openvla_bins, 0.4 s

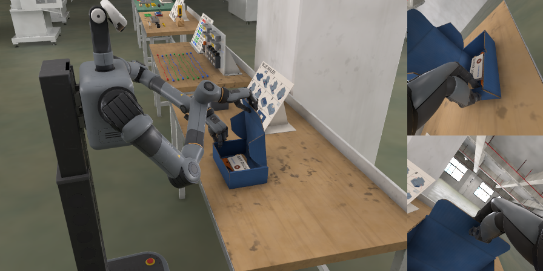R 194 -111 1532, 55 66 51, 80 -60 -10, 0, tips 16 37 123, 24 50 125, 6 51 123, -13 51 122. L 73 39 1717, 20 84 50, -65 -27 71, 0, tips 16 -36 123, 24 -55 125, 6 -45 63, -14 -43 57. Base. Camera 907, -1 -89 -46

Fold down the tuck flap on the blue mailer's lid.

126 131 129 139 151 84 0 128 128 128 128 128 128 128 128 128 128 128 128 128 128 128 128 128 128 0 129 127 127 128 128 128 128 128 128 128 128 128 128 128 128
